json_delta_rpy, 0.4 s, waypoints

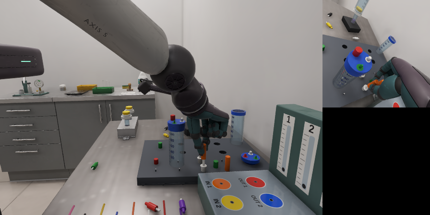R 612 98 85, 8 7 -99, 50 86 10, 0, tips 16 36 124, 17 56 125, 7 45 63, -10 43 56, -22 41 51. Base. Camera 594 -337 290, -19 95 -23, 98 19 -3

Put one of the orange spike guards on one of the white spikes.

{"arm": {"position": {"x": -0.4, "y": 0.0, "z": -16.4}, "rotation": {"roll": -0.3, "pitch": -0.2, "yaw": 0.0}, "thumb": {"thumb_x": 1.1, "thumb_y": 16.1, "thumb_z": -5.1}, "index": {"index_x": 1.3, "index_y": -15.7, "index_z": -6.1}, "ring": {"ring_x": 0.6, "ring_y": -1.4, "ring_z": 0.3}, "little": {"little_x": 0.4, "little_y": 0.0, "little_z": -0.1}}, "base": {"forward": -0.8, "left": 0.0, "turn_left": 0.0}}
